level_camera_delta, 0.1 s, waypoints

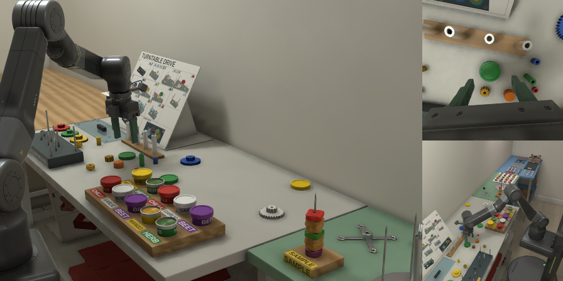R -284 556 1763, 4 100 4, 75 -1 -66, 74. Base. Camera 629, -1 31 95, 100 2 0

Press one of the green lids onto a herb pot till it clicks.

R498512508501502500500 B500500500
